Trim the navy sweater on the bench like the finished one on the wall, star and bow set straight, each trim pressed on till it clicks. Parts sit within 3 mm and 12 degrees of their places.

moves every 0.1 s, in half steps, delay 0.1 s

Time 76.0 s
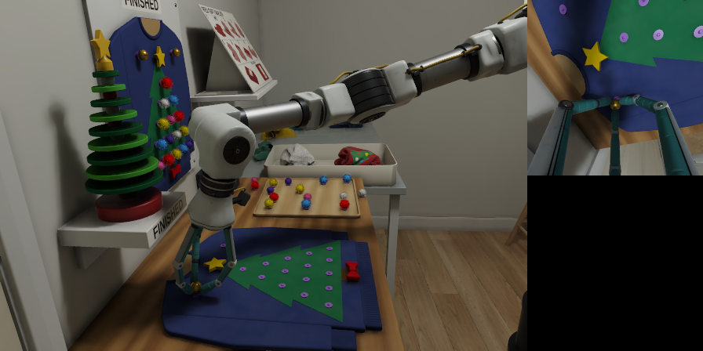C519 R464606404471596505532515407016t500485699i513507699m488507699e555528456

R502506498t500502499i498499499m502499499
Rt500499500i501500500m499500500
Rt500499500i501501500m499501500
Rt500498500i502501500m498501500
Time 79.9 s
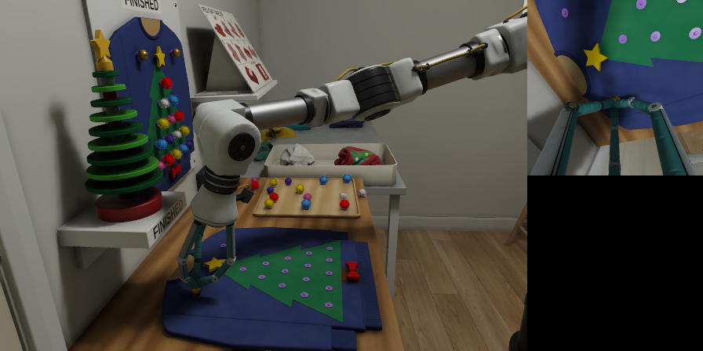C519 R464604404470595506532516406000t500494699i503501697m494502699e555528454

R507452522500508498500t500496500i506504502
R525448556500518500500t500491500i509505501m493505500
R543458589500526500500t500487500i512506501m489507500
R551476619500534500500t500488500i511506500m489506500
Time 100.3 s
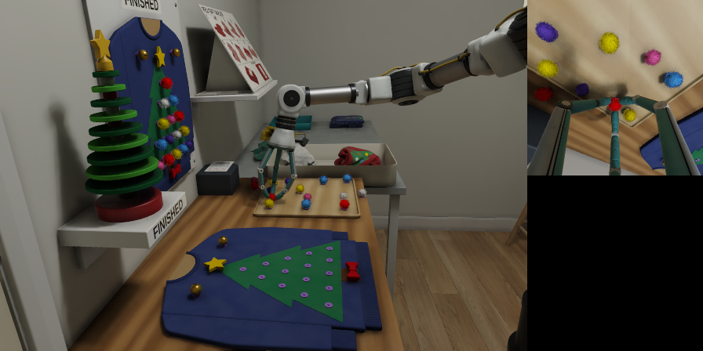C519 R503607518477597487502487401020t500484699i513508699m484509699e608534540

R490430439500494500500
R482442401500488500500
R475460374500486500500
R472480360500484498500
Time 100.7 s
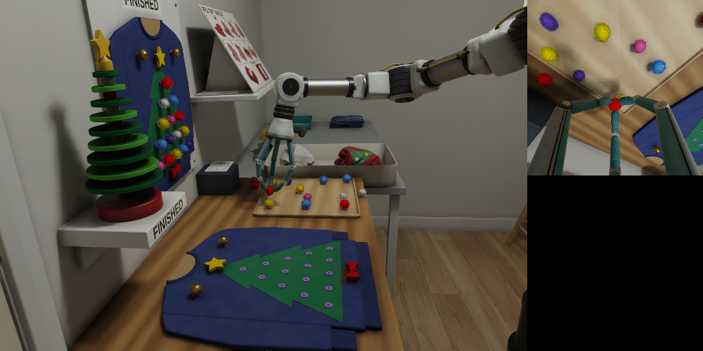C519 R501598511478596486505487401020t500484699i513508699m484509699e605532539

R473490354500484498500
R473496352500484500500
R473496352500486500500
R473496352500486502500
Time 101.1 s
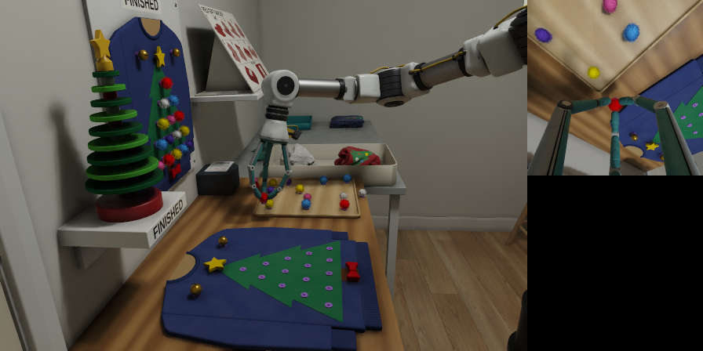C519 R497596488480597484514487402020t500484699i513507699m484509699e594534531

R473496352500486500500
R471496352500484502500
R473498352500484500500
R473498354500484500500
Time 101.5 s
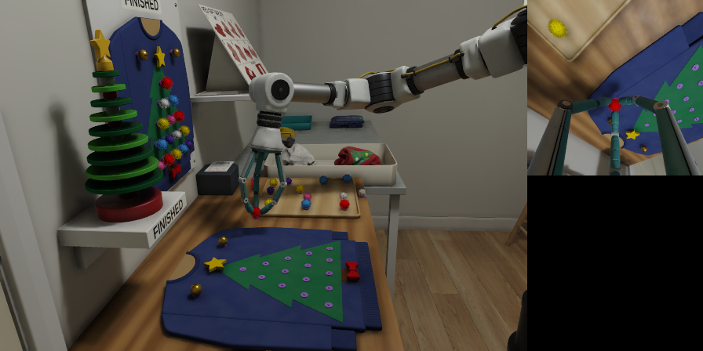C519 R493595467481597483520487403020t500484699i513507699m484509699e583536520

R473496354500484500500
R474500362500486500500
R477502378500488502500
R482506403500490502500
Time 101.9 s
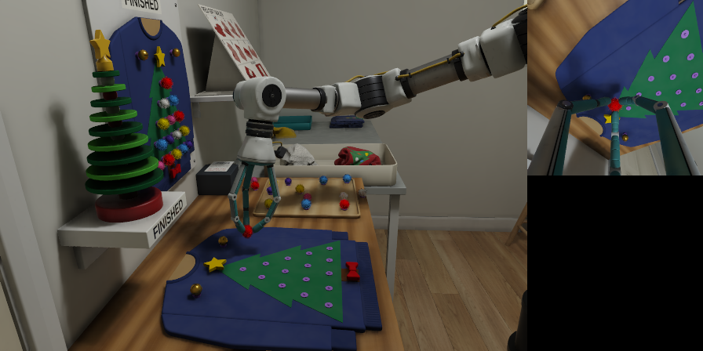C519 R487596440483597481530487406020t500484699i513507699m484509699e571536506

R488514431
R495514458
R497510478500498500500i494497498m507495497
hold
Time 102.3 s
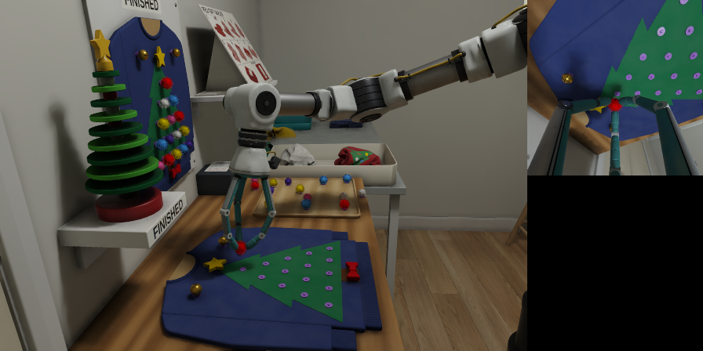C519 R485598427484597480534487407020t500484699i513507699m484509699e566537496

hold
R502498498
hold
hold
hold
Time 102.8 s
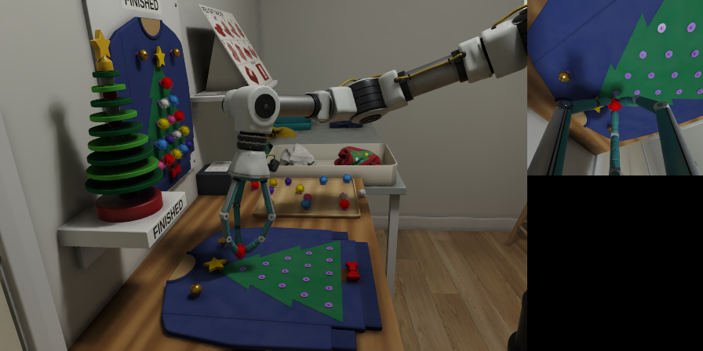C519 R484598426484597480535487407019t500484699i513507699m484508699e566537495

R504516496
R506534496
R508540496m506497498
R506532496
R504520496
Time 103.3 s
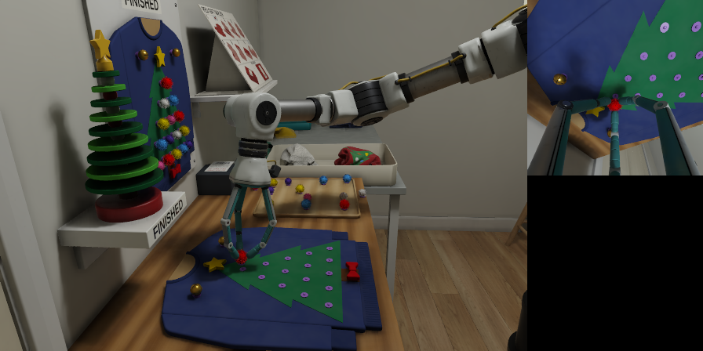C519 R485603426484597480535487407019t500484699i513507699m484508699e567539495

R502514498
R502508498
Rt500506498i493495497m508495497
Ri491494497m510494497
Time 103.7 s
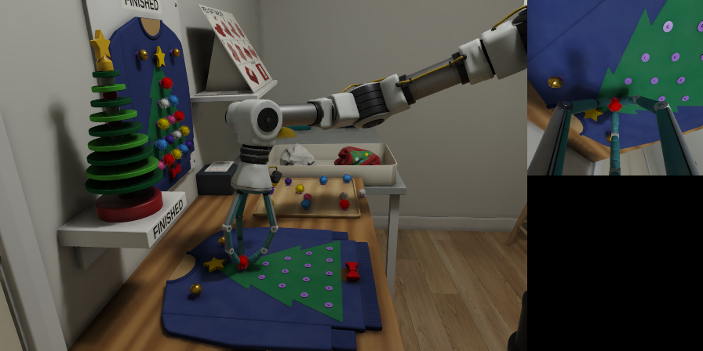C519 R485605426483597480535487407020t500484699i513508699m484509699e567540495

Rt500507498i490493497m511493497
Rm511494497
Ri490494497
R502510498t500512496i484490494m518490494
R502516498t500516494i480487491m522487491
R502522498i479487491m523487491
R502530498
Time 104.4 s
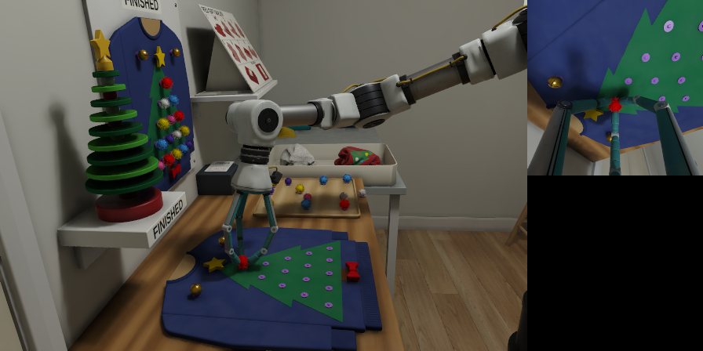C519 R485605426483596480535487407019t500485698i513508698m484509698e568540495

R502534498
hold
hold
hold
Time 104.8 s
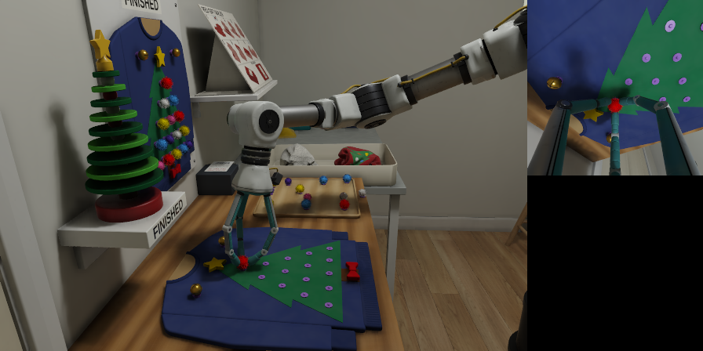C519 R485606426482596479535486407020t500485698i512508698m483509698e568541495

R502516498
R502504496
R502496496
R502490496
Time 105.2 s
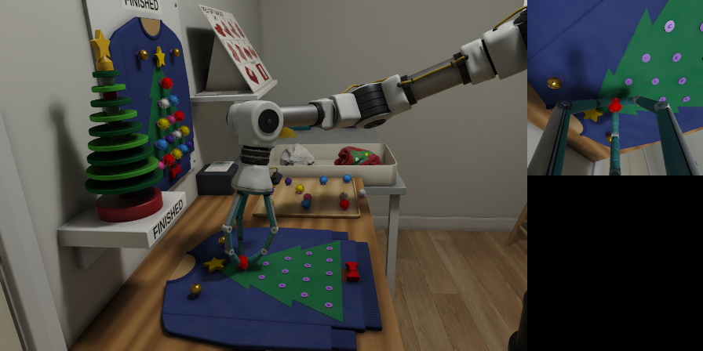C519 R485605426483596480535486407019t500485698i512508698m484509698e568540495

hold
Rt500516495i479488491m521488492
Rt500511497i485492495m514492496
R502492498t500512496i484491494m515492495
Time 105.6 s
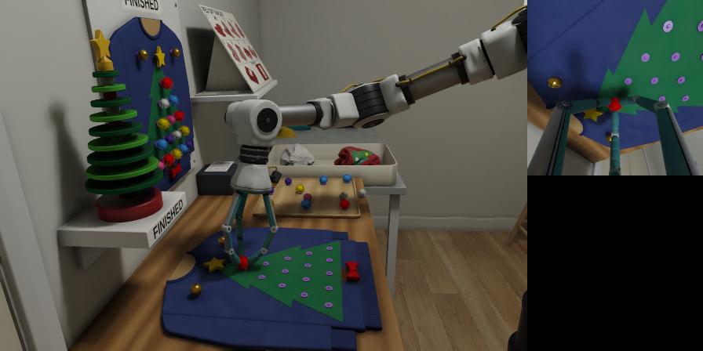C519 R485605426484597480535487407019t500485698i513507699m484509698e567540495

Rt500514496i482490493m518490494
Rt500516494i479489491m520489492
R502494498t500508497i489494496m510494496
R502496498t500499500i500499500m499500500
R504486500i501500500
R506464504t500498500i501501500m498501500
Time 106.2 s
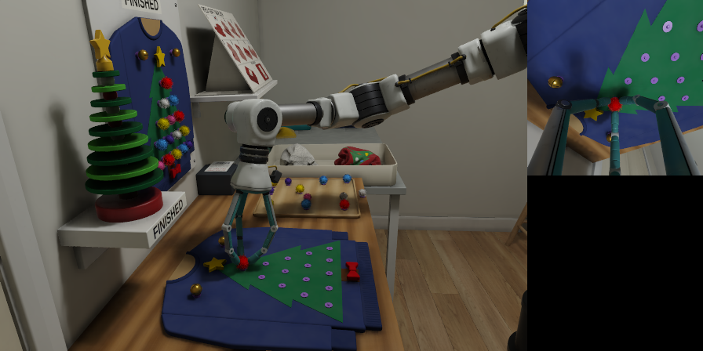C519 R485605426484597480535487407022t500483698i514508699m483509699e567540495

R521450521t500498500i501501500
R543448551t500495500i506504500m496503500
R567458580t500495501i506504500
R582474601t500496501
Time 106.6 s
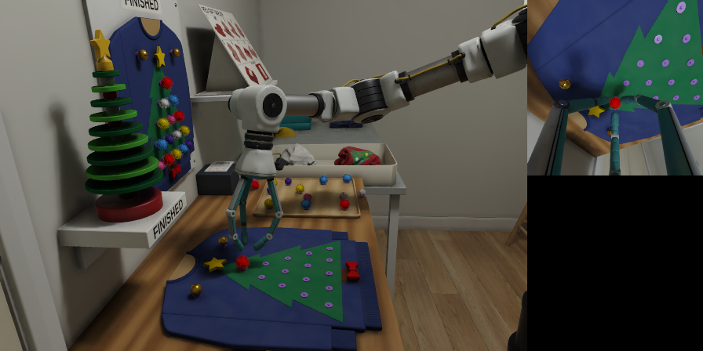C519 R488598429483597480535487407027t500480698i516509699m481510699e569538500

R590486610m499501501
R593496612t500499500
R593496612t500499500i501500500
R593498612
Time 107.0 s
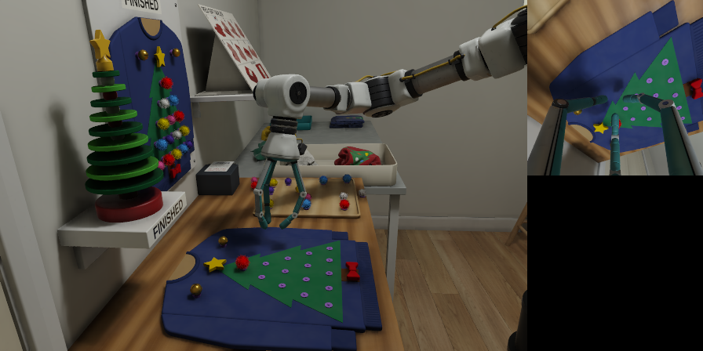C519 R503595449483596480535487407035t500476699i521512699m479512700e581538518

R591496612500498500500
R593500612
R593498612
R593498612
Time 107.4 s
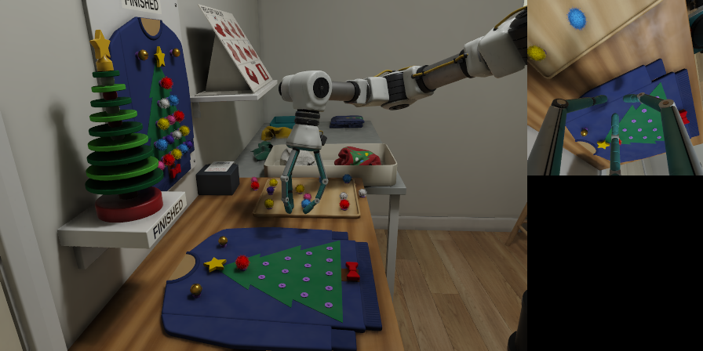C519 R516595465483596480535487407036t500476699i521512699m479512700e599536534

R592498610
R592498610
R591498612
R591496612
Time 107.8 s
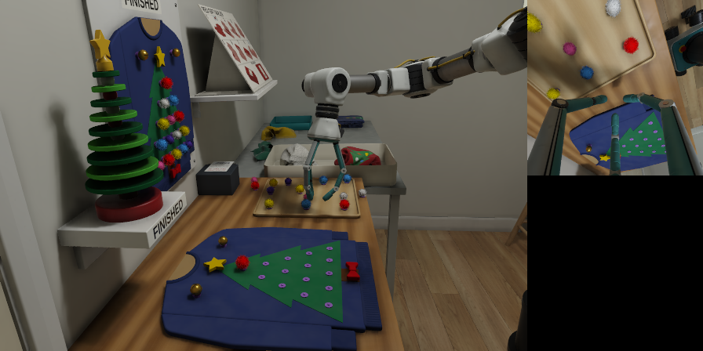C519 R533596486483596480536487407036t500476699i521512699m479512700e619531545

R593498612
R592502610
R584512601
R569526584
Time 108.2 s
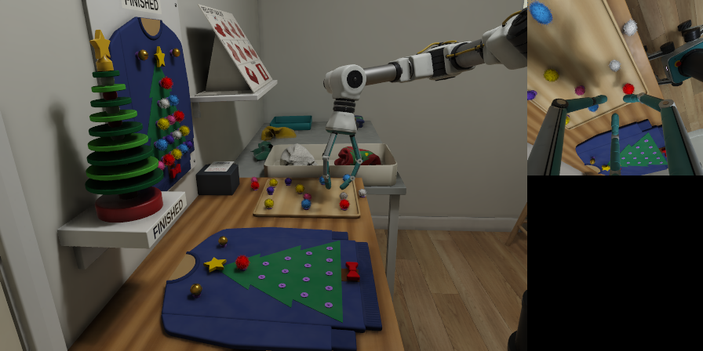C519 R546596503483596480536487407036t500476699i521512699m479512700e640519553

R551538559
R528544534
R513536515
R506522504
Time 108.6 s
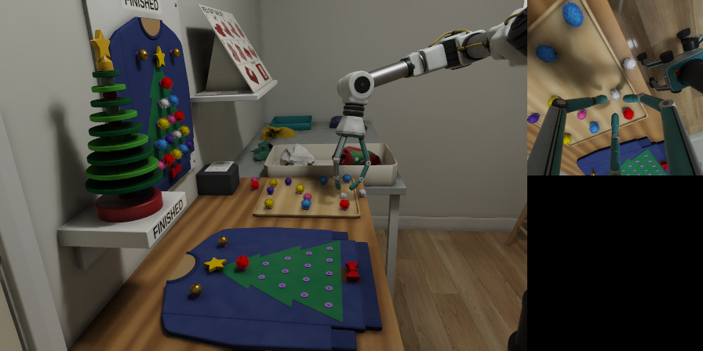C519 R556602515483596480536487408036t500476699i521512699m479512700e651511554

hold
R502502496
hold
hold
hold
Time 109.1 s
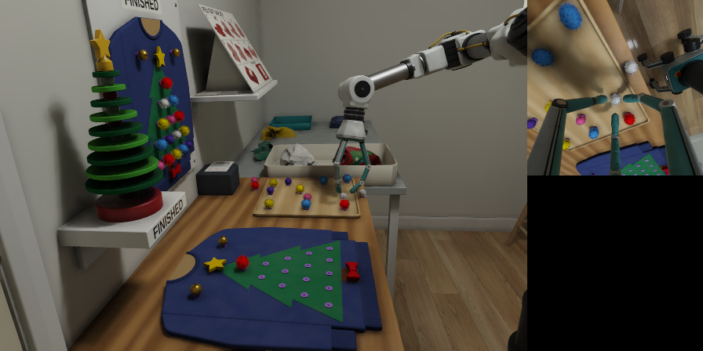C519 R556604515483596480536487407036t500476699i521512699m479512700e651512554

hold
R502510496t500501500i499500500m502499499
R502520496t500505499i493496499m508496498
R502522496t500501500i498499500m502499500
R502516498t500505501i496497501m504497501
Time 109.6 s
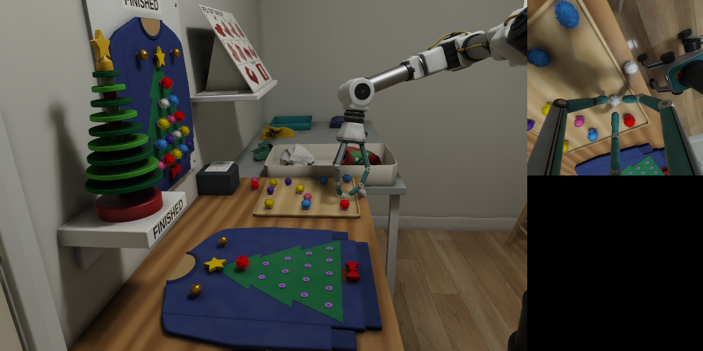C519 R556607515483597480536487408028t500479699i518510699m483510699e651512554

Rt500508501i497498501
Rt500505500i496498500m504497500
Rm502499499
Rt500504498i493496497m507496497
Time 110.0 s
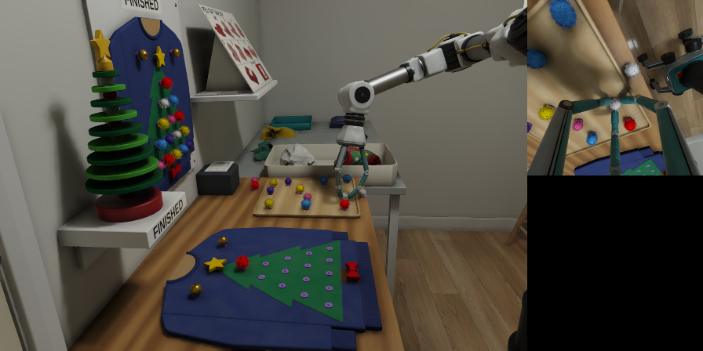C519 R556608515483596480536487407021t500484700i515509700m485508700e650513554

Rt500509497i488493496m512494496
hold
R500484496
R498460494
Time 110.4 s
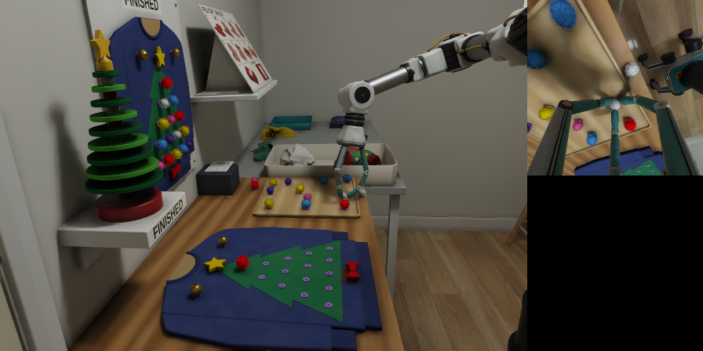C519 R556608515483596480536487407017t500486699i514508699m487507699e650513554

R487438477
R471428450
R453438419
R436456396e415558487
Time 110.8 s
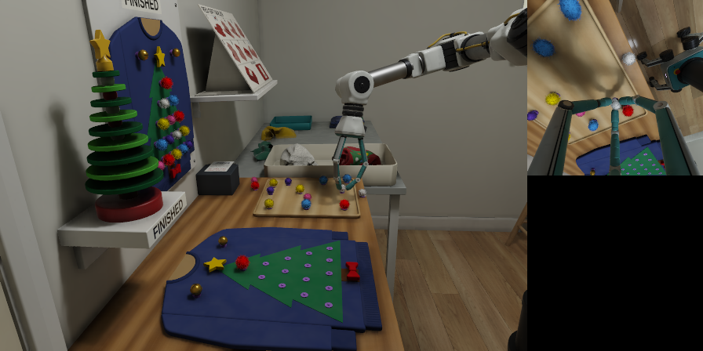C519 R553599511483596480536487407016t500486699i513507699m487507699e649513554

R429476382
R425488375
R423494375
R423496375
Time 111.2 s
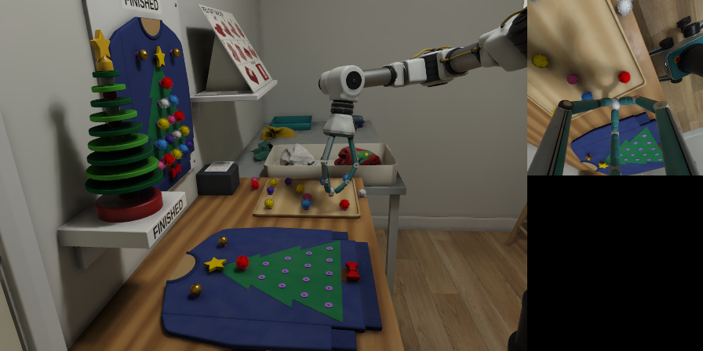C519 R542596492483597480536487408016t500486699i513507699m488507699e634523551

R423496373
R423496373i491493496
R423496373
R423498373
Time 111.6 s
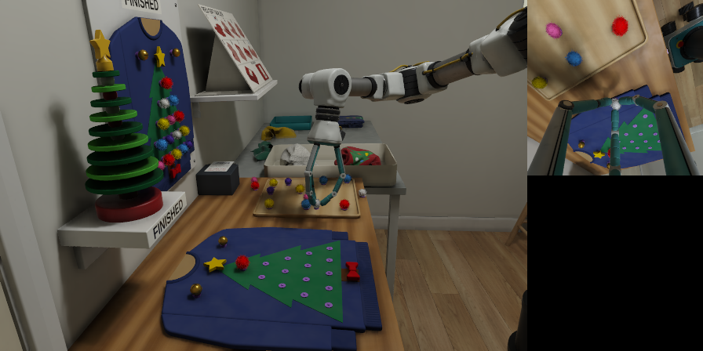C519 R529596472484597480536487408016t500486699i513507699m488507699e613534542

R423498373
R423498373
R423496373e395510410
R425496373
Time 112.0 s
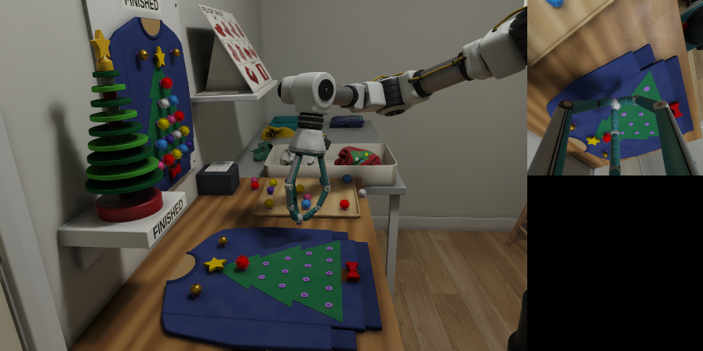C519 R517596454484597480536487408015t500486699i513506699m488507699e594540528

R423496375m508494497
R425498375
R431500384
R438504396
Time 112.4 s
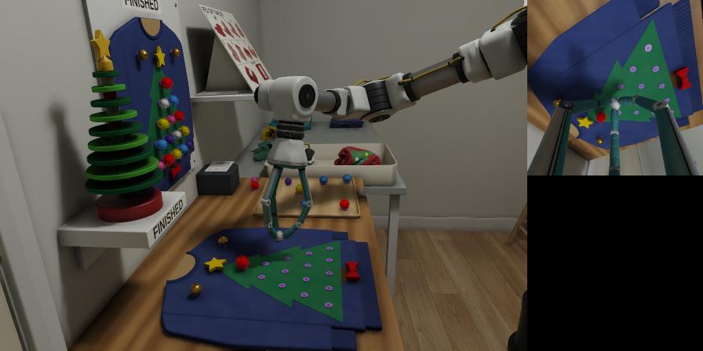C519 R503596431484597480536487408015t500486699i513506699m487506699e577540511

R453510419500502502500
R467516444
R482518467
R493512484
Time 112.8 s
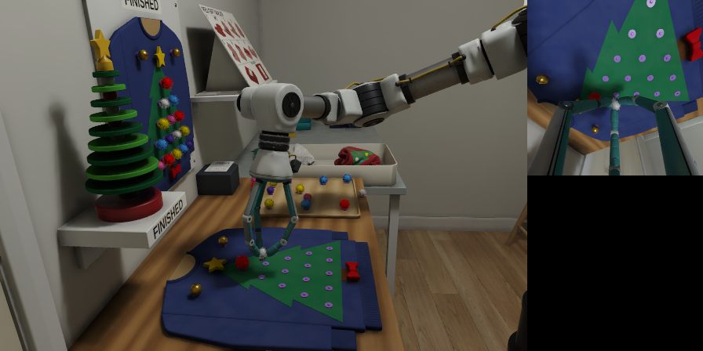C519 R495598419484597480535487407015t500486699i513506699m487506699e568540498

hold
Ri492494497m509496497
hold
hold
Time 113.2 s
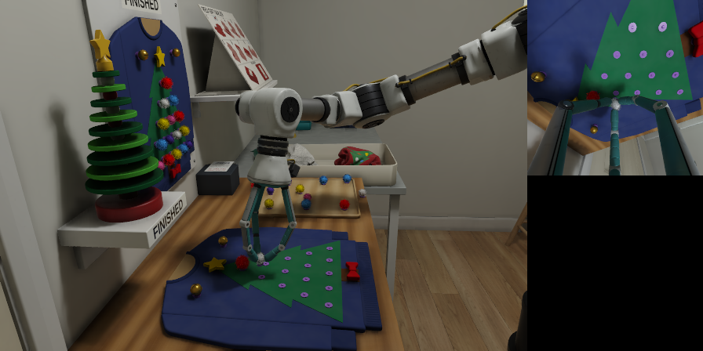C519 R494599417483597480535487407015t500486699i513506699m487506699e568540496

R502518496
R502534494
R504540494
R502530496
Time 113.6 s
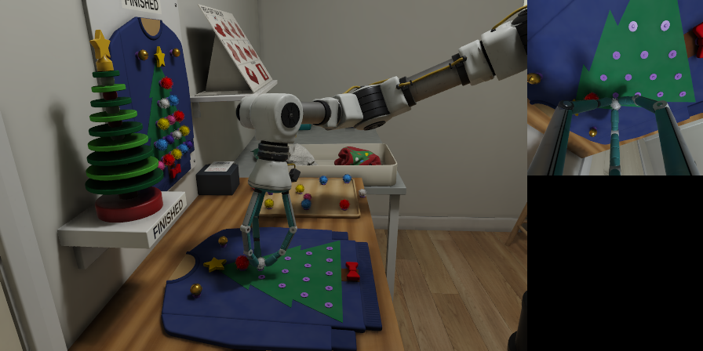C519 R494602417483597480535487407015t500486699i513506699m488506699e568541496

R502520498
R502514498
R502508498
hold
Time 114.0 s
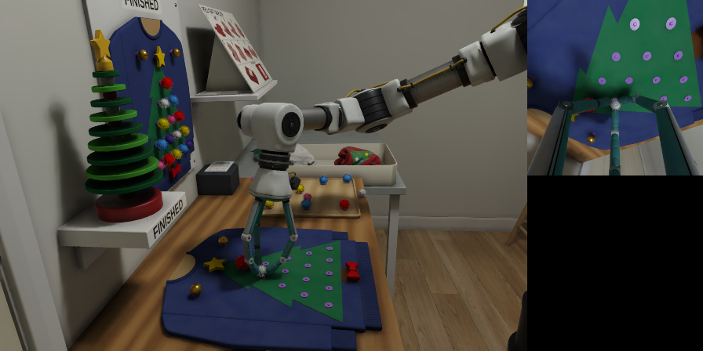C519 R495606417483596480535487407016t500486699i514507699m487507699e569543495

hold
R502510498t500512496i484490494m515491494
R502518498t500516494i479488491m520488491
R502526498i478487491
R502530498
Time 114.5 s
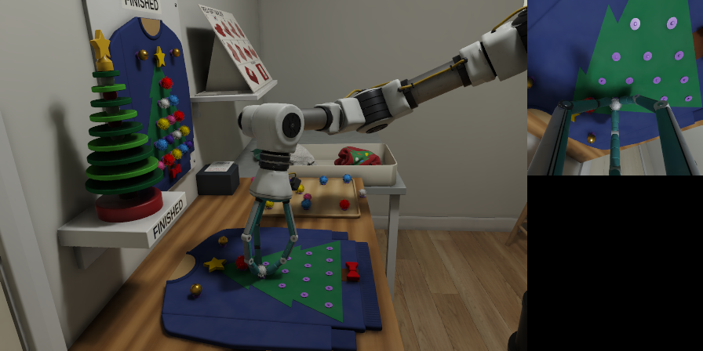C519 R494606417483596480535487407016t500486698i514507699m487507698e569544495

R502530498502500498500
Rt500516495i478488491m522488492
hold
hold
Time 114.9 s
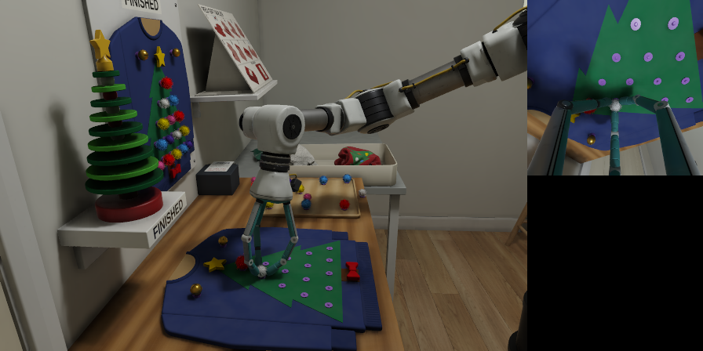C519 R495607417482596479535487407017t500486698i513507698m486507698e569544495

R500514496
R500504496
R500496496
R502492496
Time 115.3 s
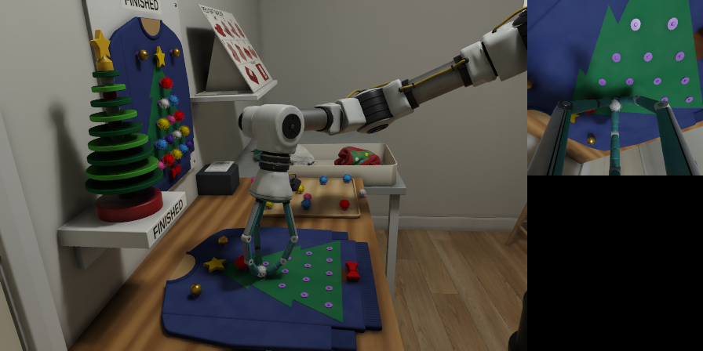C519 R495607417483596480535487407017t500486698i513507698m487507698e569544495

R502492496
hold
Ri476488490m520489491
hold
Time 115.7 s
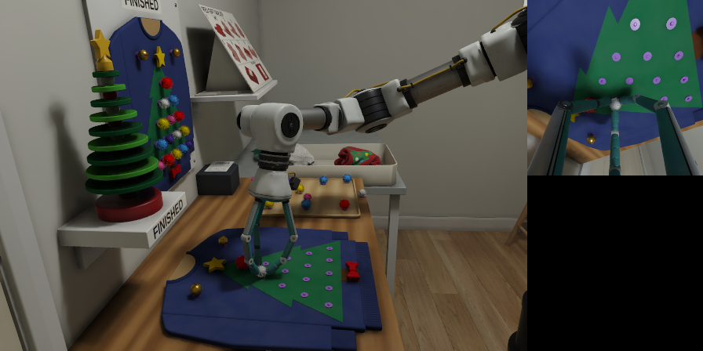C519 R494606417483597480535487407017t500486698i514507699m488507699e569543495

hold
R502496496t500508498i488494496m510494497
R502494498t500500499i500500501m500500501
R504474500t500499500i501500500m499501500
R507452510t500501500i499500500m501500500
